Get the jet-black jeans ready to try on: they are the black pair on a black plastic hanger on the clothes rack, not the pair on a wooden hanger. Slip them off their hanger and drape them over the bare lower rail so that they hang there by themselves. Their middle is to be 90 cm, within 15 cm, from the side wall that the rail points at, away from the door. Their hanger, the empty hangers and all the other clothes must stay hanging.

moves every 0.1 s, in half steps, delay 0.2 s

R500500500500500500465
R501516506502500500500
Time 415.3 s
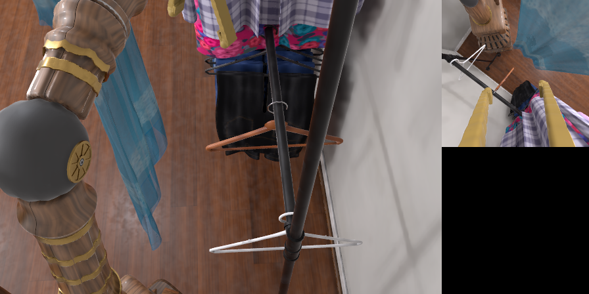C558 R480707465500600500423500563140

R503544514506498499500
R504574522510496499500
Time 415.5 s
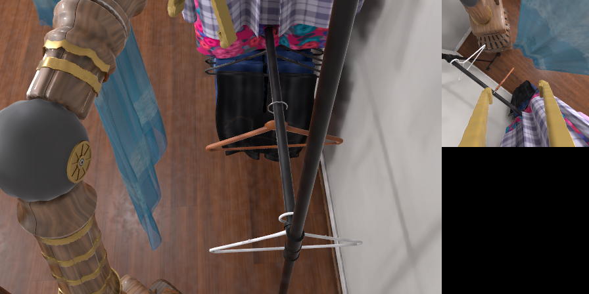C558 R480708465500600501423500563140

R505594529514494497500
R507606531516492498500
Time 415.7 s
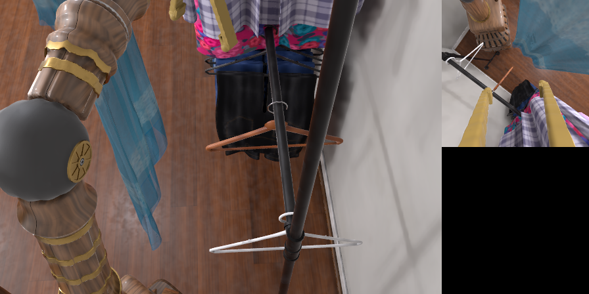C558 R480713467500600502422499563140

R507608531518492498500
R507610531518494496500
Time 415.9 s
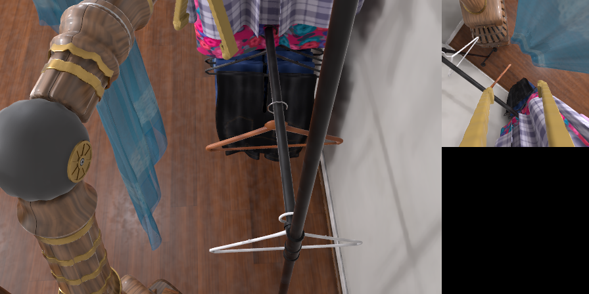C558 R481724470501600507420496560128

R505610531518494496500
R505610529518494496500
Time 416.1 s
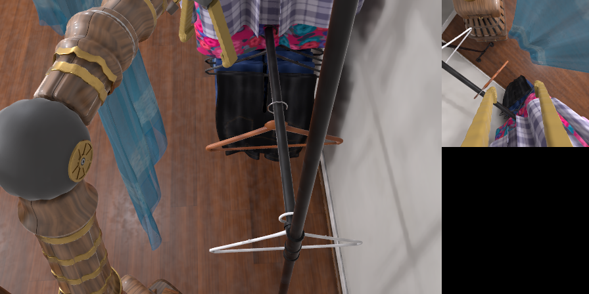C558 R482739474502599515419493558106

R505610529518494496500
R505610529518494496500
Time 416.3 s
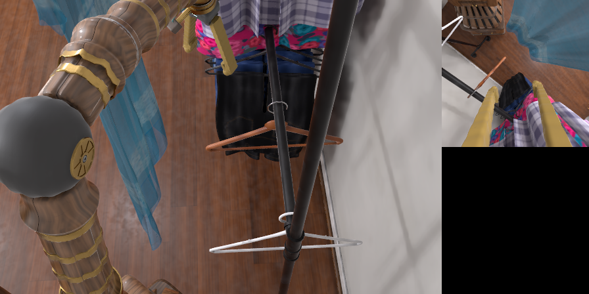C558 R482748477502598519417491556105

R503610528518494496500
R501608530518494496500
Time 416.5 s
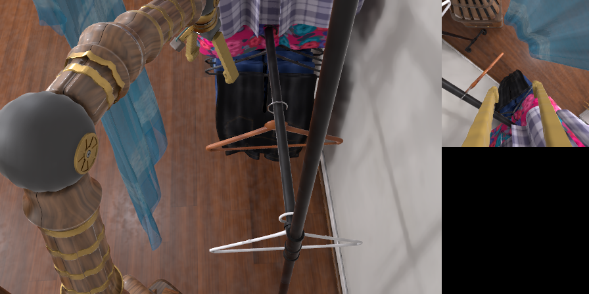C558 R483763481504596527416489552105

R501610530519494494500
R501608532519494494500
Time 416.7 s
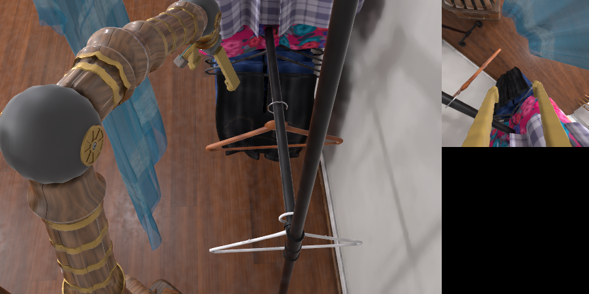C558 R483774484504594533414487550105

R501608534517496494500
R501606536517496492500
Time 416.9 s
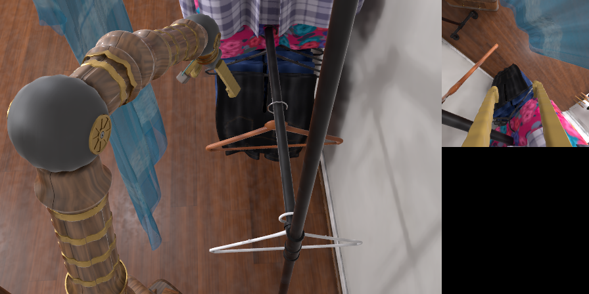C558 R483783486505593537413486548105

R498608538517496490500
R498602538517498490500
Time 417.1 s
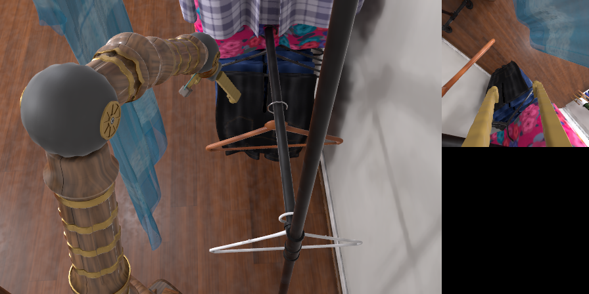C558 R483798491508590544412485545105

R496594538515498489500
R494590538513500487500
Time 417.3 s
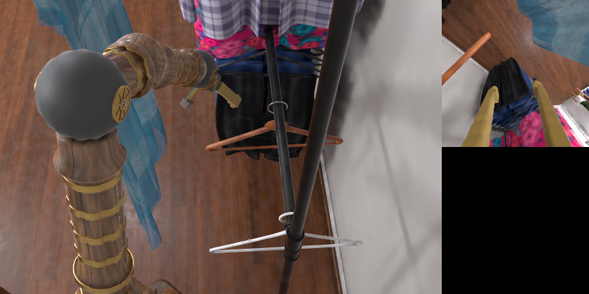C558 R483809495511586549411486543105

R494596542514502483500
R496602544512502479500
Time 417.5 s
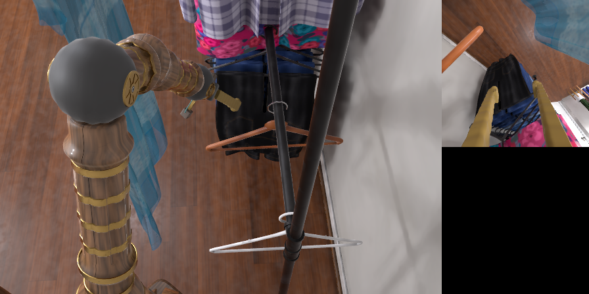C558 R483819499514584553410488542105

R500604540512504477500
R501604536512504477500
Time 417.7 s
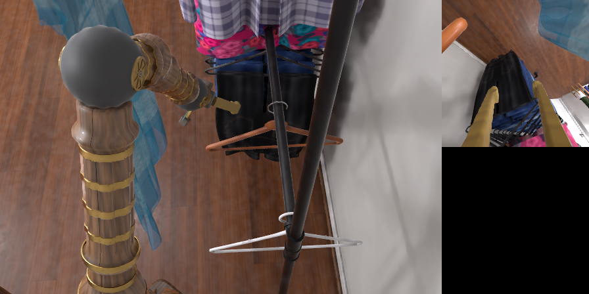C558 R482827503519581556410492543105

R507604529510504475500
R514600523511504473500
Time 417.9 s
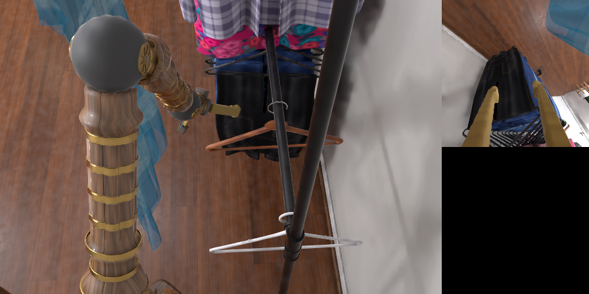C558 R483838507526577558410498544105

R521598514510504475500
R526596506508504475500
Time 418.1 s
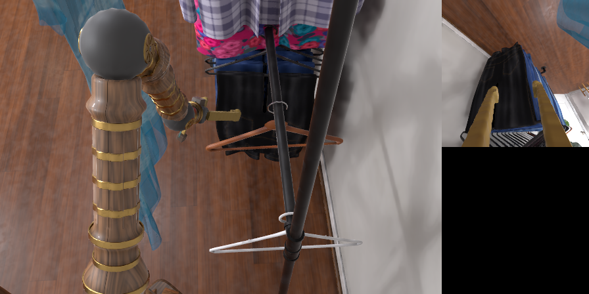C558 R484849510534572560411505545105

R530592501508504475500
R532590499508504475500
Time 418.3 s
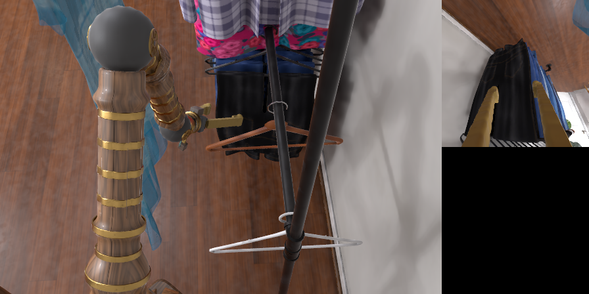C558 R486860511541567562412511547105

R532588497508504475500
R533584495508504475500
